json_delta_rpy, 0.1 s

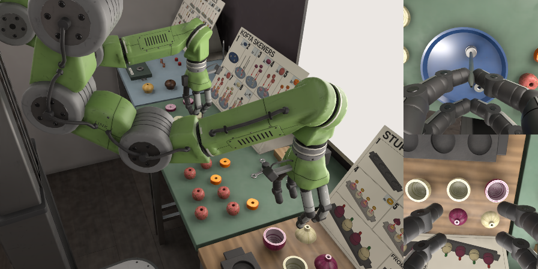R 413 -380 204, 1 0 -100, 0 100 0, 56, tips 18 -36 147, 18 36 147, -18 36 147, -18 -36 147. L 422 150 132, 0 0 -100, 12 -99 0, 0, tips 18 8 145, 18 -8 146, -18 -5 145, -18 5 145. Base. Camera 11 -794 795, 33 73 -59, 91 -42 -1

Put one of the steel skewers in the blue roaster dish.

{"right": {"position": {"x": 0.0, "y": 0.3, "z": 0.1}}, "left": {"position": {"x": 1.1, "y": 3.2, "z": -0.1}, "rotation": {"roll": 0.0, "pitch": 0.0, "yaw": -11.5}}}
